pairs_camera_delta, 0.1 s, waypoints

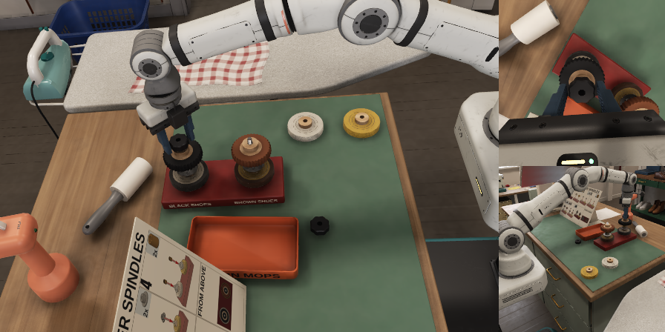R -150 -53 1025, 10 64 76, 79 -52 33, 47. Base. Camera 903, -10 -64 -76

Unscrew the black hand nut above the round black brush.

position x=+0 y=+1 z=+0 rotation rx=+3.2 ry=+19.3 rz=+22.8 | base forward=-1 left=+0 turn_left=+0.0
